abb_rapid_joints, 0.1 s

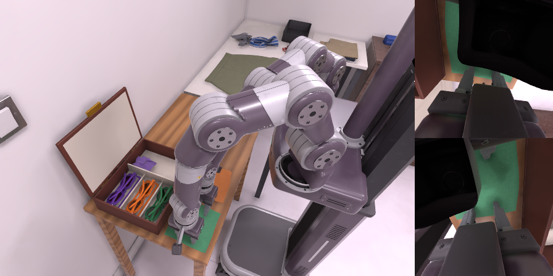R joints -58 62 33 50 3 32 -33, 315 240 16, 1 7 -100, 100 -3 1, 43. L joints 34 32 60 82 23 8 -148, 313 346 16, 1 -6 -100, -100 2 -1, 41. Torso joints 749. Base. Camera 160 667 813, 23 -67 -70, -93 -37 5
T_ROB_R: MoveAbsJ [-58.5,61.8,33.0,49.6,3.2,31.5,-32.5], vmax, fine, tool0;
T_ROB_R: g_MoveTo 43.0;
T_ROB_L: MoveAbsJ [34.0,31.8,60.4,82.2,23.4,7.9,-148.4], vmax, fine, tool0;
T_ROB_L: g_MoveTo 41.2;
Set_torso [748.8];
Set_base [0.0,0.0,0.0];

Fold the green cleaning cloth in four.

T_ROB_R: MoveAbsJ [-58.6,62.3,32.9,49.3,3.2,31.4,-32.4], vmax, fine, tool0;
T_ROB_L: MoveAbsJ [34.0,32.2,60.7,81.5,23.7,7.8,-148.7], vmax, fine, tool0;
Set_base [-0.1,0.0,0.0];
